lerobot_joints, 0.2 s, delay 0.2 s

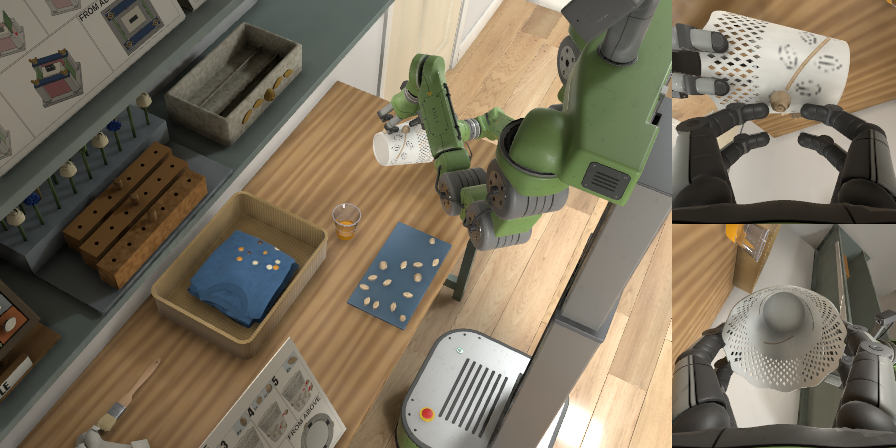R joints 50 -6 30 35 140 -136 -100, 437 -246 161, 57 81 14, -49 20 85, 112, tips 19 -65 147, 18 64 147, -18 64 147, -18 -62 147. L joints -47 15 35 63 35 -115 -41, 488 -212 233, 27 -20 -94, 57 82 -1, 30, tips 18 24 131, 18 -23 130, -18 -23 131, -18 24 131. Torso joints 835. Base. Camera -22 1138 1606, 28 -55 -78, -87 -49 3
{"right_j1.pos": 49.8, "right_j2.pos": -5.7, "right_j3.pos": 29.6, "right_j4.pos": 35.3, "right_j5.pos": 140.3, "right_j6.pos": -135.5, "right_j7.pos": -100.2, "right_grip.pos": 89, "right_thumb_x.pos": 18.5, "right_thumb_y.pos": -64.5, "right_thumb_z.pos": 147.0, "right_index_x.pos": 18.4, "right_index_y.pos": 63.5, "right_index_z.pos": 147.1, "right_middle_x.pos": -18.4, "right_middle_y.pos": 63.5, "right_middle_z.pos": 147.0, "right_ring_x.pos": -18.4, "right_ring_y.pos": -62.4, "right_ring_z.pos": 147.1, "left_j1.pos": -46.6, "left_j2.pos": 15.3, "left_j3.pos": 35.1, "left_j4.pos": 63.5, "left_j5.pos": 34.9, "left_j6.pos": -115.3, "left_j7.pos": -40.7, "left_grip.pos": 24, "left_thumb_x.pos": 18.3, "left_thumb_y.pos": 23.6, "left_thumb_z.pos": 131.0, "left_index_x.pos": 18.4, "left_index_y.pos": -22.7, "left_index_z.pos": 129.8, "left_middle_x.pos": -18.4, "left_middle_y.pos": -23.5, "left_middle_z.pos": 130.5, "left_ring_x.pos": -18.4, "left_ring_y.pos": 23.9, "left_ring_z.pos": 130.8, "t1.pos": 835.3, "forward.pos": 0.0, "left.pos": 0.0, "turn_left.pos": 0.0}

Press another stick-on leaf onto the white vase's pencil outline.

{"right_j1.pos": 49.7, "right_j2.pos": -6.0, "right_j3.pos": 29.8, "right_j4.pos": 35.5, "right_j5.pos": 140.6, "right_j6.pos": -135.6, "right_j7.pos": -100.0, "right_grip.pos": 77, "right_thumb_x.pos": 18.3, "right_thumb_y.pos": -33.6, "right_thumb_z.pos": 150.0, "right_index_x.pos": 20.4, "right_index_y.pos": 22.5, "right_index_z.pos": 148.1, "right_middle_x.pos": -16.4, "right_middle_y.pos": 24.6, "right_middle_z.pos": 148.0, "right_ring_x.pos": -16.4, "right_ring_y.pos": -26.4, "right_ring_z.pos": 148.1, "left_j1.pos": -45.8, "left_j2.pos": 9.2, "left_j3.pos": 41.7, "left_j4.pos": 68.1, "left_j5.pos": 38.5, "left_j6.pos": -123.3, "left_j7.pos": -31.8, "left_grip.pos": 25, "left_thumb_x.pos": 18.3, "left_thumb_y.pos": 23.8, "left_thumb_z.pos": 131.0, "left_index_x.pos": 18.4, "left_index_y.pos": -24.0, "left_index_z.pos": 130.8, "left_middle_x.pos": -18.4, "left_middle_y.pos": -22.8, "left_middle_z.pos": 130.5, "left_ring_x.pos": -18.4, "left_ring_y.pos": 24.5, "left_ring_z.pos": 130.7, "t1.pos": 834.6, "forward.pos": -0.1, "left.pos": 0.0, "turn_left.pos": 0.0}
